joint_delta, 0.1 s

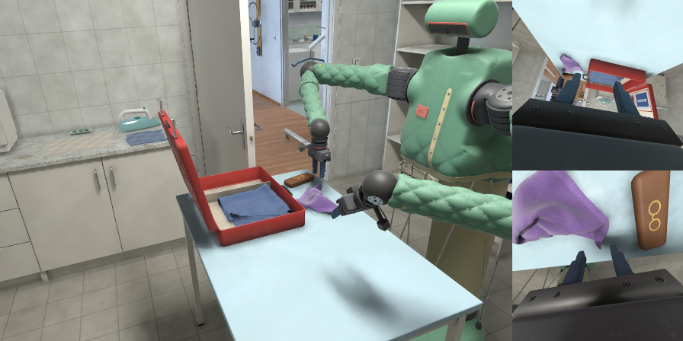R joints 94 77 -122 144 -113 73 65, 427 -329 95, 0 0 -100, 9 -100 0, 45. L joints 61 65 -66 120 108 -60 -46, 648 201 230, 0 -70 -72, 100 0 0, 60. Torso joints 725. Base. Camera 1218 1010 808, -31 -86 -41, -93 36 -4

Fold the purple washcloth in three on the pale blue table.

R474492490494468483553500 L480532509486566518427500 B500500500
